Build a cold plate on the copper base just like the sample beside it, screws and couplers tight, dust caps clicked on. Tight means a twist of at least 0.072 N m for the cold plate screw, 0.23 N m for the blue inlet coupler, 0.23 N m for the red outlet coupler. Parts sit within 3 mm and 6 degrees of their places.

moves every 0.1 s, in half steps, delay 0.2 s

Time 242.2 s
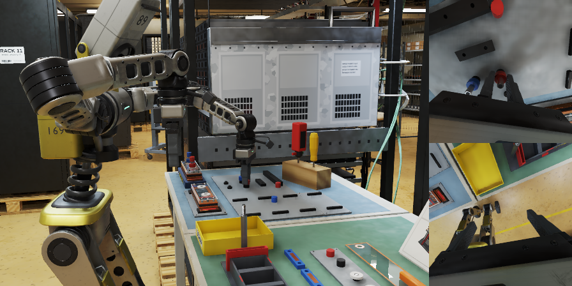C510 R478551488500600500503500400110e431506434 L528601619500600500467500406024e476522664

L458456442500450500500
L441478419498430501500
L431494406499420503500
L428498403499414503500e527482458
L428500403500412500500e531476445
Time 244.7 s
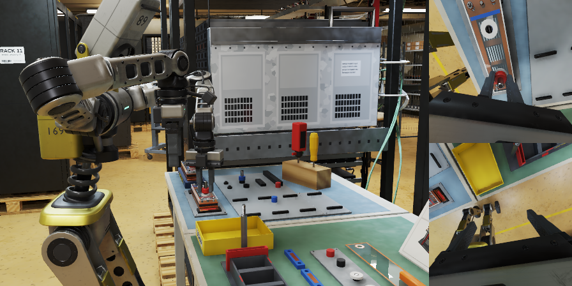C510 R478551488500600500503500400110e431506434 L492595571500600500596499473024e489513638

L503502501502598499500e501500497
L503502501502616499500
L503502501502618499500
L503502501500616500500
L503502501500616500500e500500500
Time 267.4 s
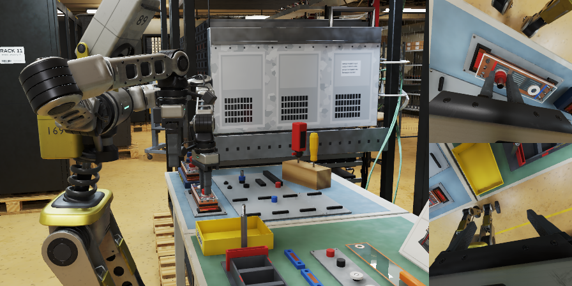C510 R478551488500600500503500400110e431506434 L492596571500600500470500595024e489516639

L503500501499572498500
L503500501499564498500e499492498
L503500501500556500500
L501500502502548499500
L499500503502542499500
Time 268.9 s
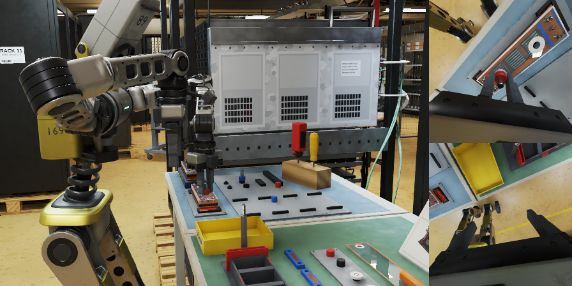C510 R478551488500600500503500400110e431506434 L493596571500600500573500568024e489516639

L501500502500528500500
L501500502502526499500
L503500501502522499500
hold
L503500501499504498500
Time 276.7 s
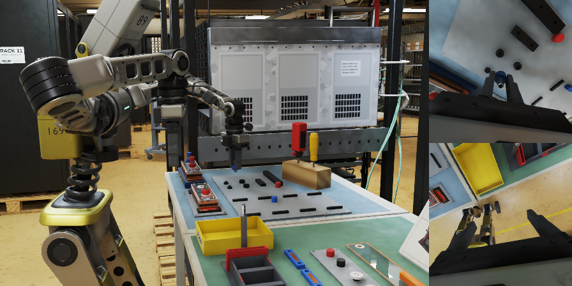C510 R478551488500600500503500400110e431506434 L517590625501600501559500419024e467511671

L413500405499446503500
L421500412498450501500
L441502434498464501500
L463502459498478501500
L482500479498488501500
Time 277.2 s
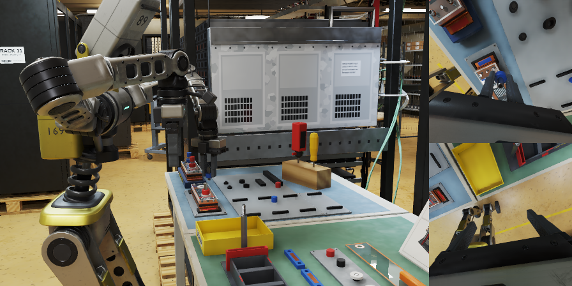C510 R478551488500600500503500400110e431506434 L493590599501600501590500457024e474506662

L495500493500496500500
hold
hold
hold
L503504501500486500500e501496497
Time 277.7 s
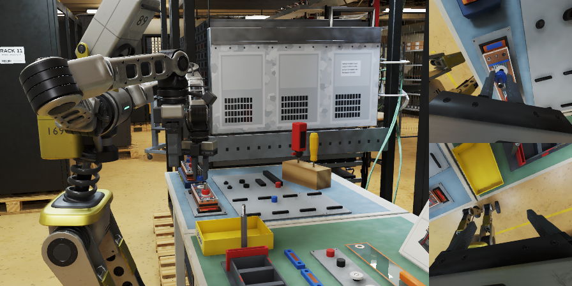C510 R478551488500600500503500400110e431506434 L488590593501600500594500467024e477505658

L505508502500474500500
L505510502500478500500
L501510502499488503500
L500510500
L500510500500498500500
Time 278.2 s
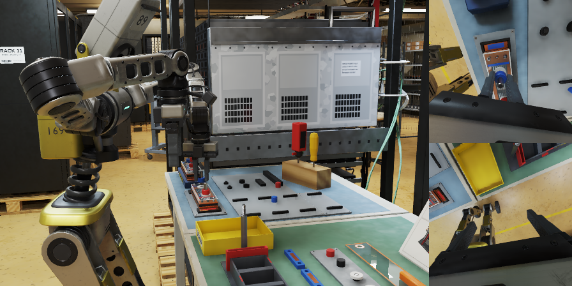C510 R478551488500600500503500400110e431506434 L489592594500600500598500481024e477506657

L500510500
L497508499
hold
hold
L502502499500550500500
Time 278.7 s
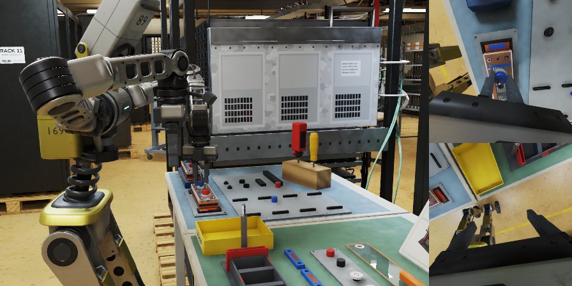C510 R478551488500600500503500400110e431506434 L488595594500600500598500482024e478507657

L502502499500600500500e501502502
L502502499499616498500
L502502499500616500500e500498500
L500502500500616500500
L500502500498618501500
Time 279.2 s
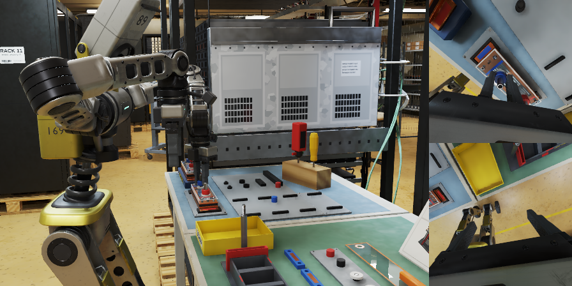C510 R478551488500600500503500400110e431506434 L489595593500600500555501416024e478507657

L500502500498618501500e500500500
L500502500500616500500
L500502500500616500500
L501502502500616500500e499502503
L501502502500618500500
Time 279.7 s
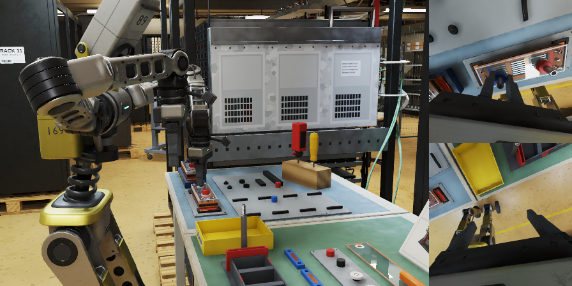C510 R478551488500600500503500400110e431506434 L489595593500600500459500409024e478508657

L501502502500618500500e500500500
L501502502500616500500
L501502502500616500500
L501502502498616501500e498498501
L501502502500616500500
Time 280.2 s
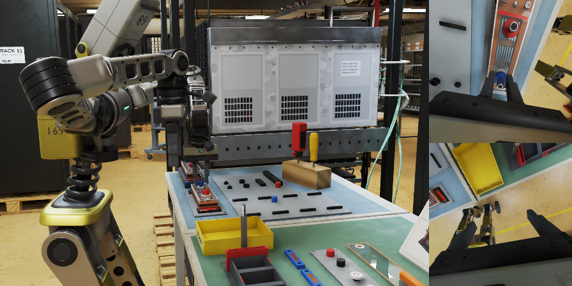C510 R478551488500600500503500400110e431506434 L488595593500600500400500496024e479508657

L501502502500618500500
L501502502500618500500
L501502502500616500500e500500500
L503502501500616500500
L503502501500616500500
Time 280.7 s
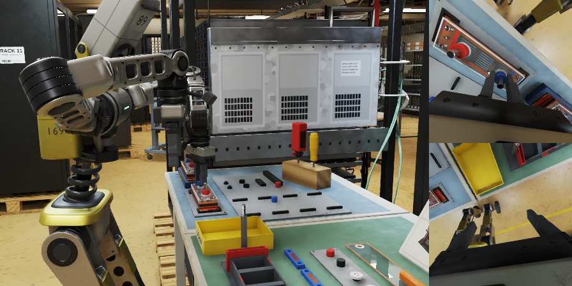C510 R478551488500600500503500400110e431506434 L488595593500600500453500588024e478509657

L503502501500616500500e500498500
L503502501500618500500
L503502501500618500500
L503502501500616500500e500500500
L503502501500608500500
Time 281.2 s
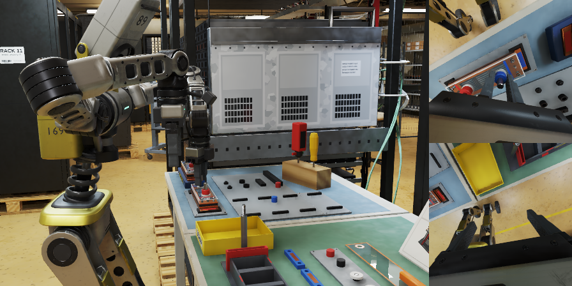C510 R478551488500600500503500400110e431506434 L488595593500600500558500581024e478508657

L503502501500568500500
hold
hold
L502502499500500500500
hold
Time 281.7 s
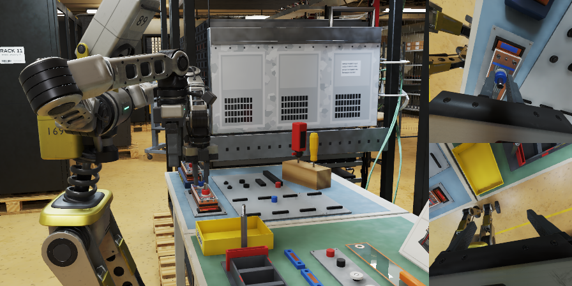C510 R478551488500600500503500400110e431506434 L488595594500600500595500531024e478509658

L500500500
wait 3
L500500500500500500515
L500500500500500500510
hold
hold
L500500500500496500500
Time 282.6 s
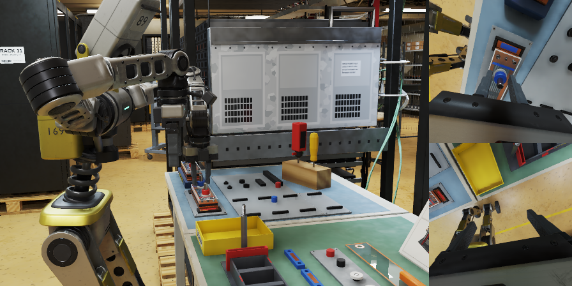C510 R478551488500600500503500400110e431506434 L488595594500600500595500530034e478509658

L500500500500460500500
L502502499500414500500
L502502499500390500500e501502502
L500500500500384500500
L500500500500384500500e500496496
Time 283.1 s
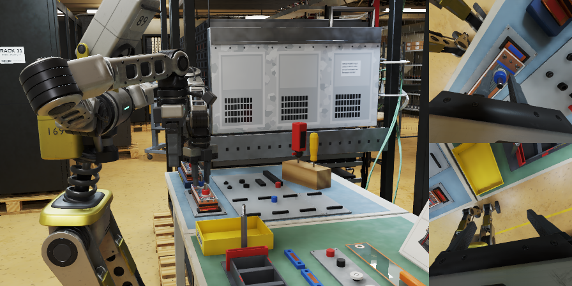C510 R478551488500600500503500400110e431506434 L488595593500600500574500568034e478509658

L500500500500384500500
L500498500500384500500
L498500501500384500500e499498503
L500500500500384500500
L500500500500384500500
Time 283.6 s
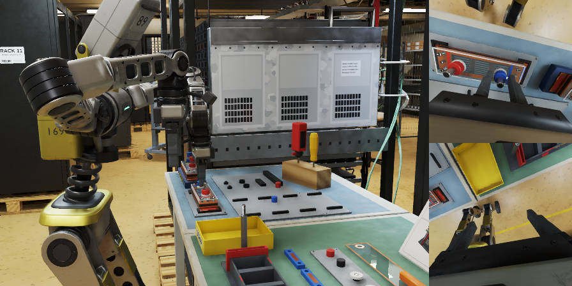C510 R478551488500600500503500400110e431506434 L488595593500600500472500596034e478509658

L500500500500384500500e500498500
L500500500500384500500
L500500500500384500500e499496498
L500500500500384500500
L500500500500384500500
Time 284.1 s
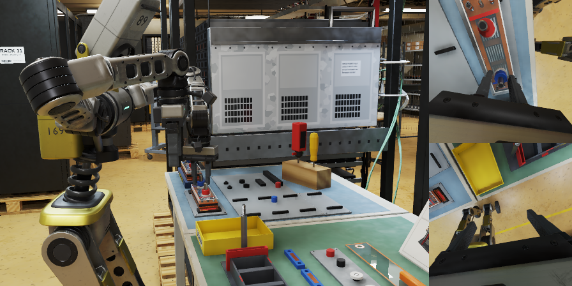C510 R478551488500600500503500400110e431506434 L488595593500600500402500518034e478509658

L500500500500384500500e500498500
L500500500500384500500
L500500500500384500500
L500500500500384500500e500498500
L500500500502384499500
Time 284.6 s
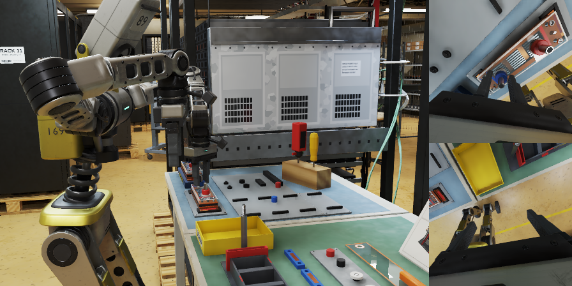C510 R478551488500600500503500400110e431506434 L488595593500600500440500420034e478509658

L500500500502384499500
L500500500500384500500e499498498
L500500500500384500500
L500498500500384500500
L500498500500384500500e500496500
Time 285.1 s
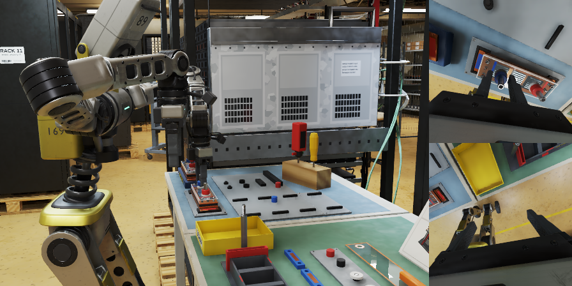C510 R478551488500600500503500400110e431506434 L488595594500600500544500410034e478508658

L500500500500386500500
L500500500500424500500
L500500500500470500483
hold
hold
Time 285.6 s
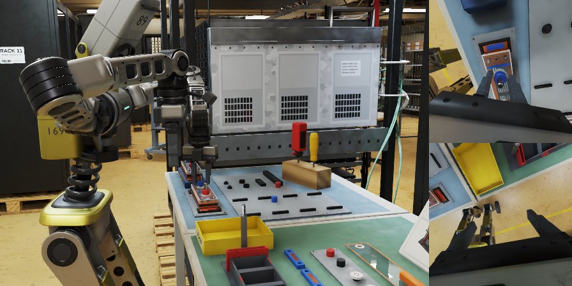C510 R478551488500600500503500400110e431506434 L488595594500600500598500479028e478508658

hold
L500500500500504500492
L500500500500540500500
L500500500500586500500e500498496
L500502500500610500500
L500502500500616500500
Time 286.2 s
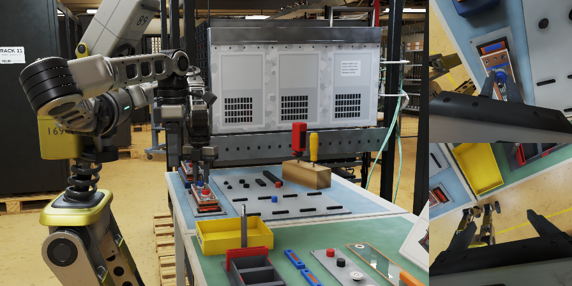C510 R478551488500600500503500400110e431506434 L488595594500600500591500459024e478509658

L498502501500616500500e500500500
L498502501500616500500
L498502501500616500500
L498502501500616500500e500500500
L499502503500616500500
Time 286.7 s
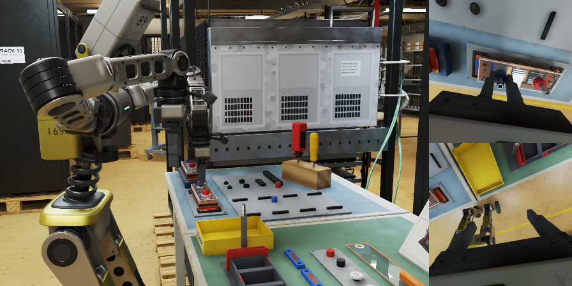C510 R478551488500600500503500400110e431506434 L489595593500600500504500400024e478508658

L499502503500616500500
L499502503500616500500e500498500
L500502504500616500500
L500502504500616500500
L500502504500616500500
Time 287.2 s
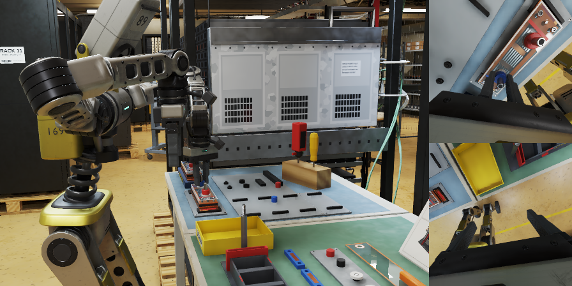C510 R478551488500600500503500400110e431506434 L488595593500600500413500451024e478509657

L500502504500616500500e499496498
L500502504502616499500
L502502506502616499500
L502502506500616500500
L502502506500616500500e499496498
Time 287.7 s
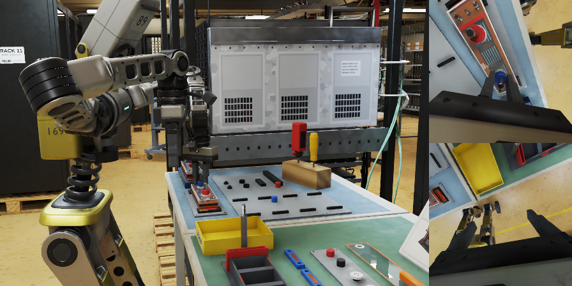C510 R478551488500600500503500400110e431506434 L488595593500600500417500556024e478509657

L503502503501616497500
L503502503501616497500
L503502503500616500500
L503502503500616500500e500500500
L503502503499616498500
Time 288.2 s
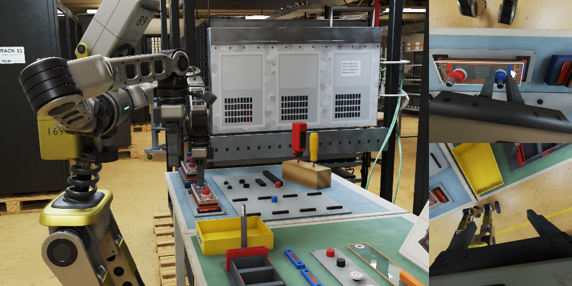C510 R478551488500600500503500400110e431506434 L488595593500600500514500599024e478509658

L503502501499616498500
L503502501500614500500
L503502501500578500500e501498497
L502500499500530500500
hold
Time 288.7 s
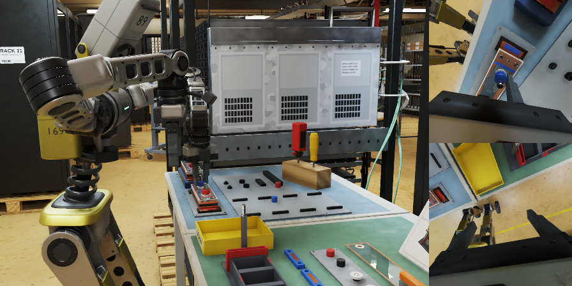C510 R478551488500600500503500400110e431506434 L488595594500600500593500537024e478510658

hold
L502500499500500500515
L502500499500500500510
hold
hold
L498502501500482500500
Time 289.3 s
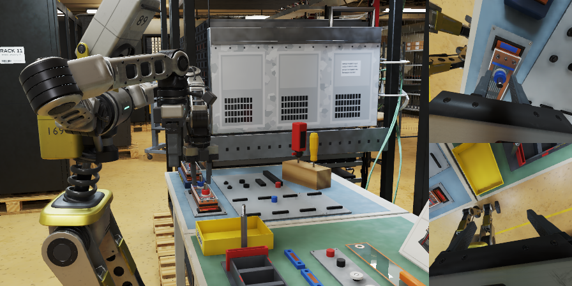C510 R478551488500600500503500400110e431506434 L488595593500600500595500530034e478509658

L500502500500436500500
L500500500500398500500
L500498500500386500500e498496501
L500500500500384500500
L500500500500384500500
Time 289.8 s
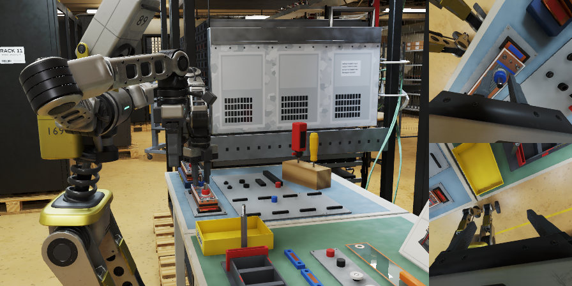C510 R478551488500600500503500400110e431506434 L488595593500600500566500575034e478509658

L500500500500384500500e500498500
L500500500500384500500
L500500500500384500500
L500500500500384500500e500498500
L500500500500384500500
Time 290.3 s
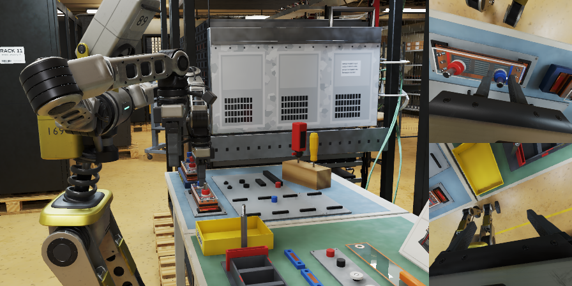C510 R478551488500600500503500400110e431506434 L488595593500600500472500596034e478509658

L500500500500384500500
L500500500500384500500e499498498
L500500500500384500500
L500500500500384500500
L500500500500384500500e501500497
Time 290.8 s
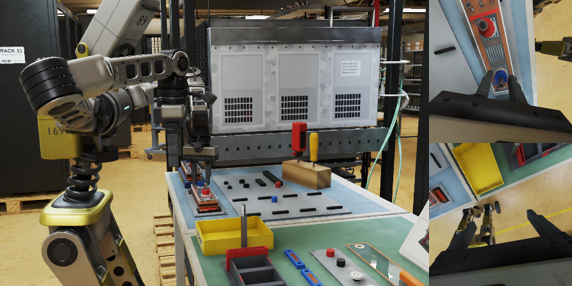C510 R478551488500600500503500400110e431506434 L488595594500600500402500518034e478509658

L500500500500384500500
L500500500500384500500e500494496
L500500500500384500500
L500500500500384500500
L500500500500384500500
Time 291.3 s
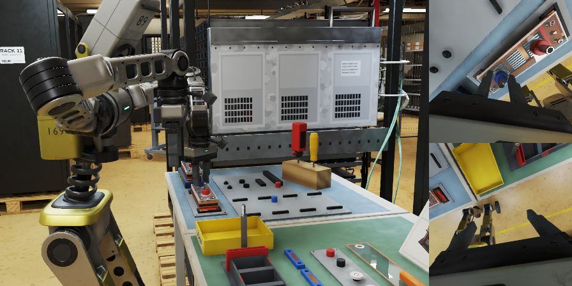C510 R478551488500600500503500400110e431506434 L488595594500600500440500420034e478509658

L500500500500384500500e501498497
L500500500500384500500
L500500500500384500500
L500500500501384502500e501498497
L500500500501384502500
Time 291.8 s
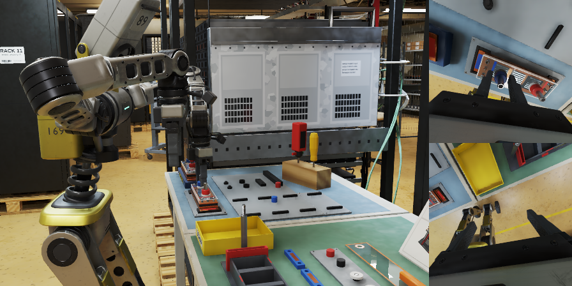C510 R478551488500600500503500400110e431506434 L488595593500600500544500410034e478509658

L500500500500402500500
L500500500500448500500
L498500501500484500483
hold
L500500500
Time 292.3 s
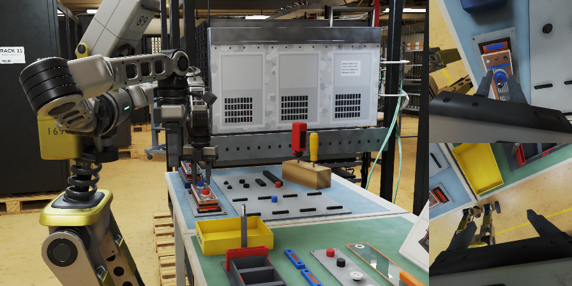C510 R478551488500600500503500400110e431506434 L488595594500600500598500478034e478509658

hold
L500500500500520500500
L500500500500564500492e500492496
L500500500500600500500
L500500500500614500500
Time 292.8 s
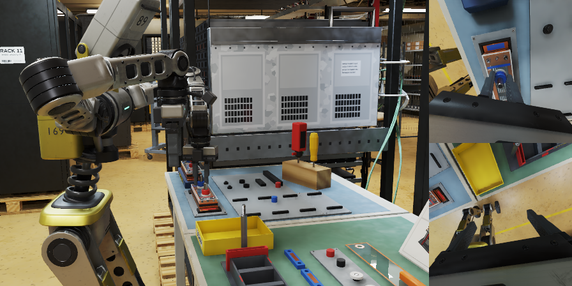C510 R478551488500600500503500400110e431506434 L488595594500600500596500474024e478509658

L500500500500616500500
L498500501500616500500e500498500
L498500501500616500500
L498500501500616500500
L499500503500616500500e499500503
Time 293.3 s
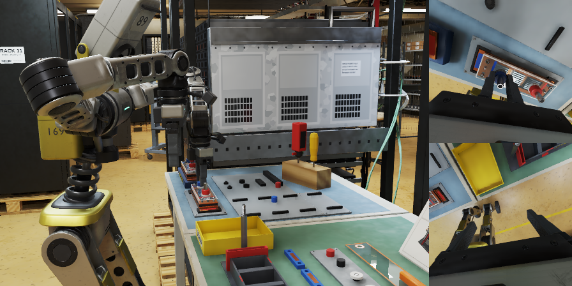C510 R478551488500600500503500400110e431506434 L489595593500600500526500404024e478509657

L499500503500616500500
L499500503500616500500e498498501
L499500503500616500500
L500500504500618500500e498498501
L500500504500616500500
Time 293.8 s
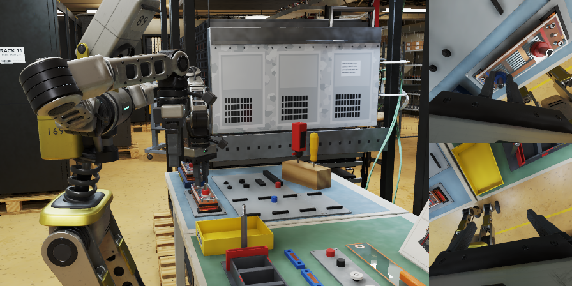C510 R478551488500600500503500400110e431506434 L488595593500600500426500433024e478509657

L500500504500616500500
L500500504500616500500e498500501
L502500504500616500500
L502500504500616500500
L502500504500616500500e500498500
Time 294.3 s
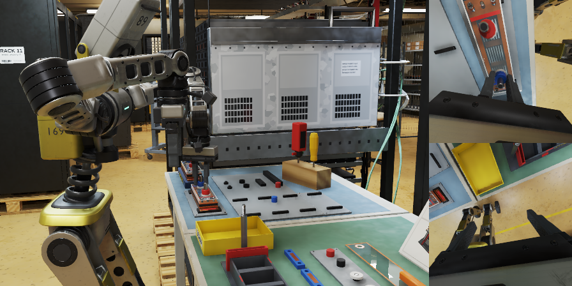C510 R478551488500600500503500400110e431506434 L488595593500600500407500537024e478509658

L502500504500616500500
L503500503500616500500
L503500503499616498500e498500501
L503500503499616498500
L503500503499616498500
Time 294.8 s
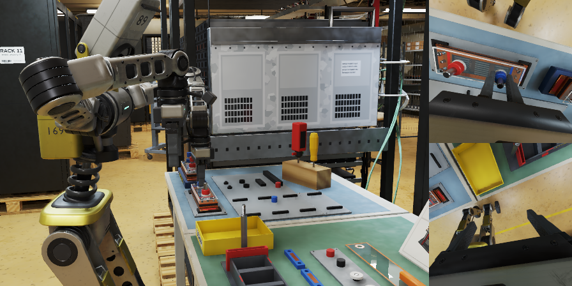C510 R478551488500600500503500400110e431506434 L488595593499600500492500600024e478510658

L503500501499616498500e499496498
L503500501499616498500
L503500501500598500500
L503500501500552500500
hold
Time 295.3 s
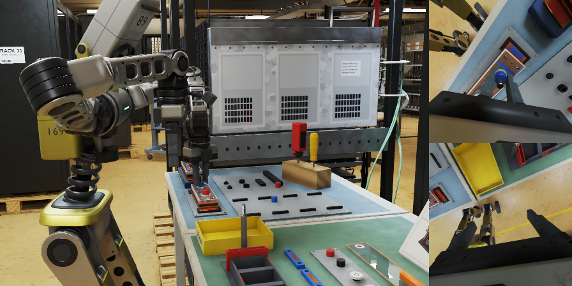C510 R478551488500600500503500400110e431506434 L488595593500600500585500552024e478509658

hold
L502500499500500500514
L502500499500500500510
hold
hold
